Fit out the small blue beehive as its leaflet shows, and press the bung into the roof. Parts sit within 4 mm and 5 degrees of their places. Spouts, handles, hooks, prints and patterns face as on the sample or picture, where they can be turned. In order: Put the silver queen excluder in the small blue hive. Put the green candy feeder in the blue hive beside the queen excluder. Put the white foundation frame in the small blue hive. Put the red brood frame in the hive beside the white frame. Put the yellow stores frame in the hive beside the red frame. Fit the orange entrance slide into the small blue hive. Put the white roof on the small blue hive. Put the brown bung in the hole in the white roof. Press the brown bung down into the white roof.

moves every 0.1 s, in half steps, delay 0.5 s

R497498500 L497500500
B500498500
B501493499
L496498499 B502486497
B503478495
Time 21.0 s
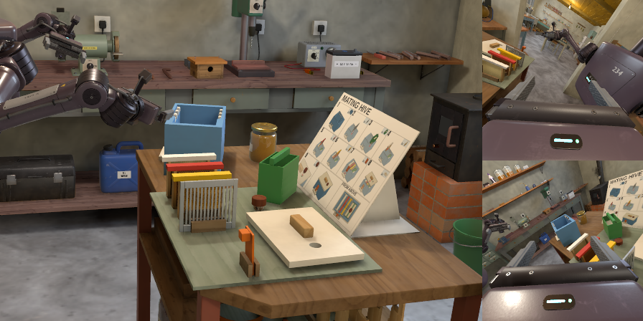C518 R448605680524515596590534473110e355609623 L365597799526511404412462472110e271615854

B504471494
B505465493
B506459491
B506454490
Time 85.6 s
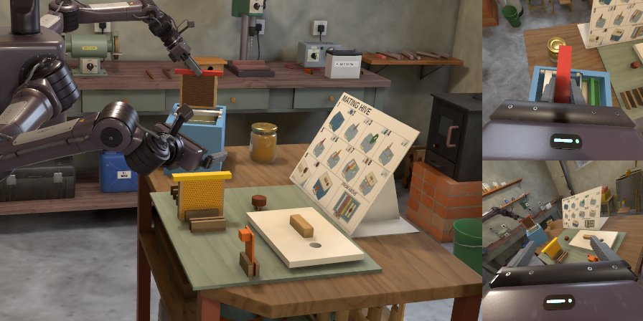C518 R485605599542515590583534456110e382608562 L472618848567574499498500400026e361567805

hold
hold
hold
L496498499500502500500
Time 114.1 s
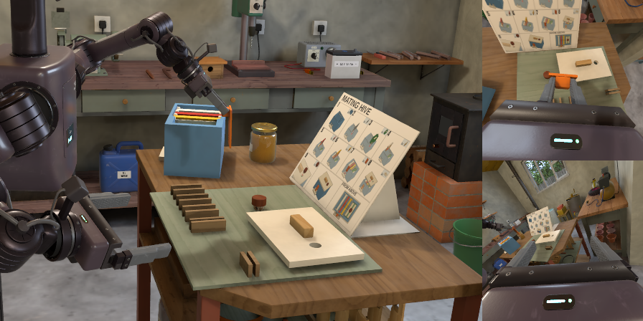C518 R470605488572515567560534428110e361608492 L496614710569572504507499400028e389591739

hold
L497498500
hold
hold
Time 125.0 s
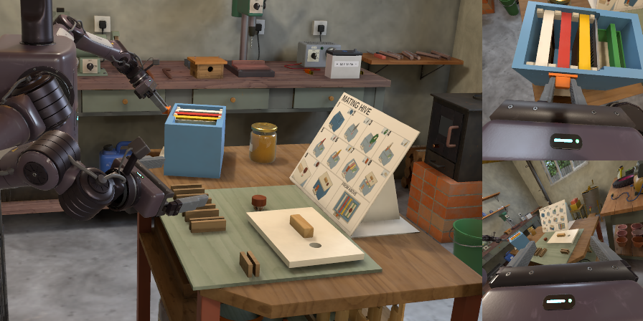C518 R480605537562515577570534437110e371608525 L442652849567575498497500400028e370577775

L499540499501500499500
L496538499
L497528500
L497520500500500500510
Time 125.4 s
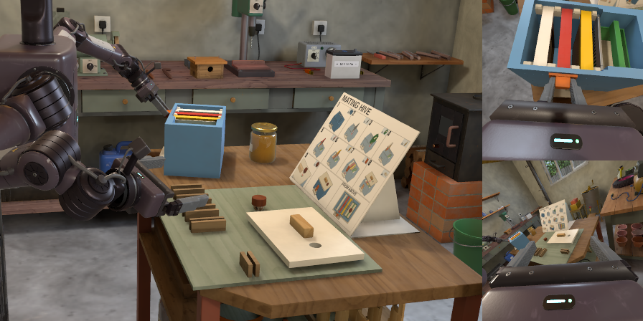C518 R480605537562515577570534437110e371608525 L443658849566575498497500400028e372580775

L499510496500500500507
hold
L497500497
hold
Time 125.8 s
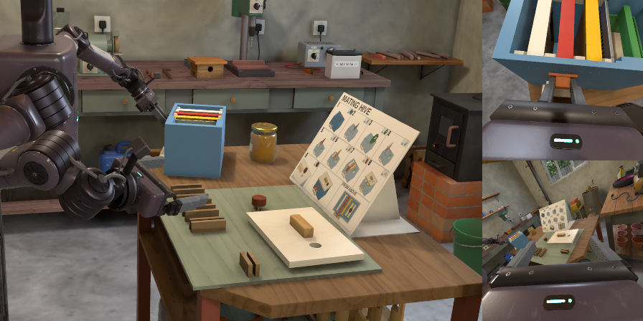C518 R480605537562515577570534437110e371608525 L443666849567574498497500400028e374585776

hold
hold
hold
hold
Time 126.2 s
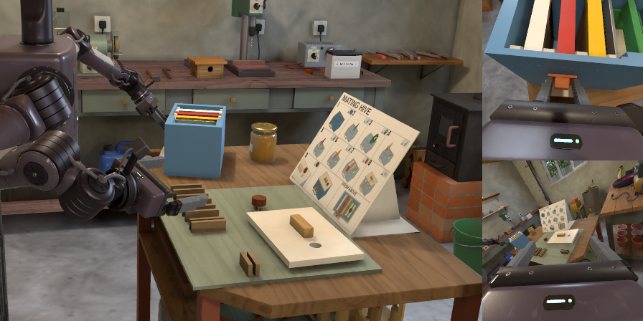C518 R480605537562515577570534437110e371608525 L443667849567574498497500400038e374586776

L496486499
L493476498
Re501500499 L489468497e493476498
L486466497
L484462498
L484468498
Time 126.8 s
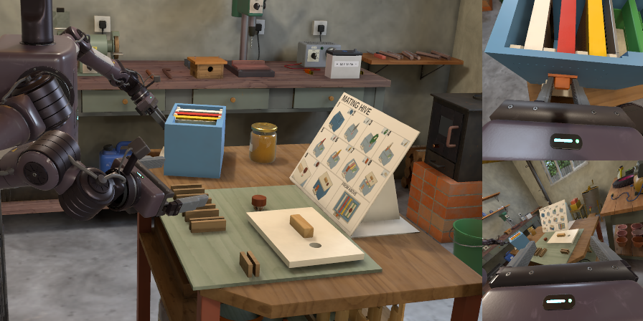C518 R480605537562515577570534437110e371608525 L443667849567574498497500400035e374585776

L489480497
hold
Le489506500
hold
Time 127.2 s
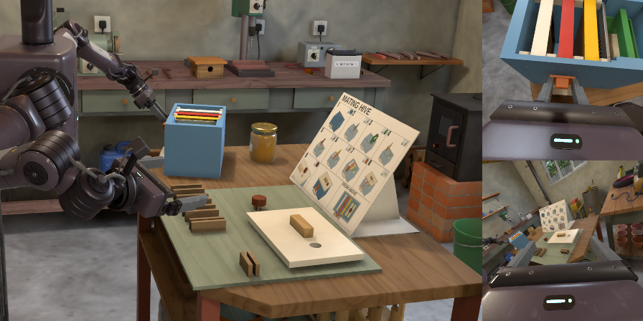C518 R480605537562515577570534437110e371608525 L441660849567574498497500400035e372579775

Le492512500
Le494516500
Le496518501
L496484499500500500540
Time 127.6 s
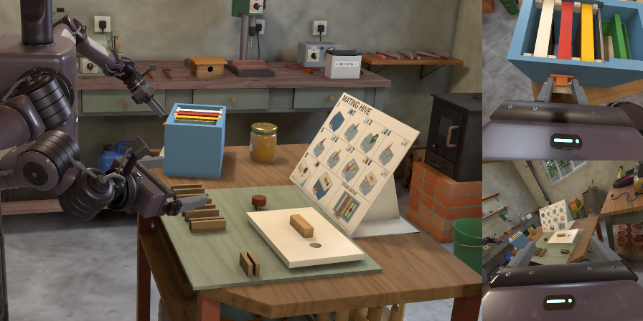C518 R480605537562515577570534437110e371608525 L439657849567574498498500400035e370578775

L494456497500500500540e493488496
L492426497500500500540e489470494
L500418483500500500540
L510422468501500501540
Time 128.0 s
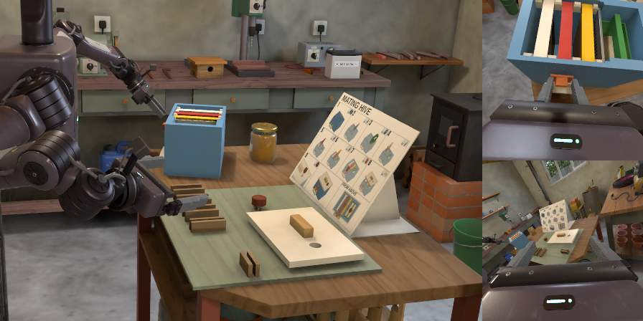C518 R480605537562515577570534437110e371608525 L439657849567574498497500400035e369581775

L525440445501498501540
L538466424500496500536
L547486410499494499500
L550498405499494499500
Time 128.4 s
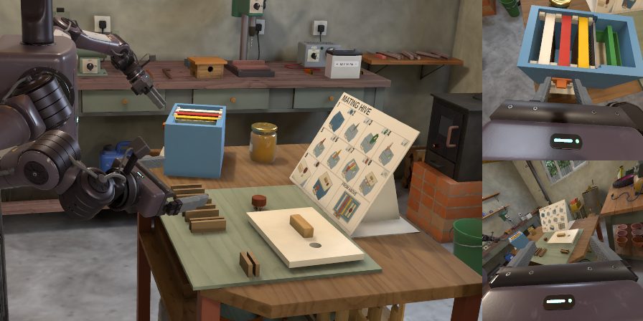C518 R480605537562515577570534437110e371608525 L439645848567574498497500400059e366576774

L553504402500496500500
L553506402500496500500
L551506403499496499500
L551506403499494499500
